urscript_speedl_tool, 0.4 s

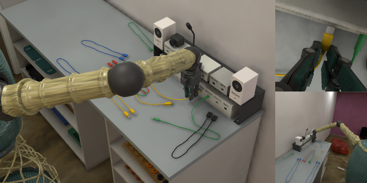R 190 1297 1354, 7 100 6, 61 1 -79, 13. Base. Camera 2202, -3 68 73, 100 4 0

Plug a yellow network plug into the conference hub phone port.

speedl(in_tool([0.013, 0.001, 0.002, 0.00, 0.00, 0.00]), a=5)
rq_move(255)
set_base([0.000, 0.000, 0.000])
